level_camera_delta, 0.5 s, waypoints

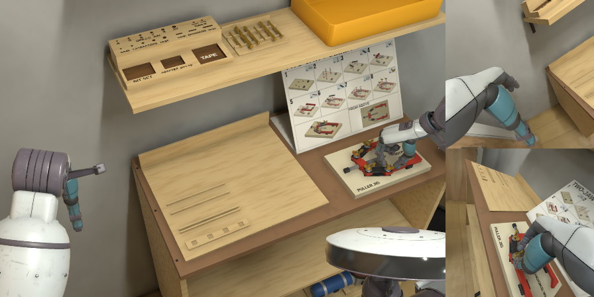R 480 1125 1017, 1 100 -1, -92 2 39, 8, tips 21 38 153, 23 77 155, 9 54 93. L -358 878 694, 0 100 0, 40 0 -92, 119, tips 22 14 152, 30 -130 154, 6 -130 154. Base. Camera 1195, -1 72 69, 100 2 0

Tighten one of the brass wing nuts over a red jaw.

R500499499501591500497t501502501i499499500m500500500 L500500500500500500500 B500500500
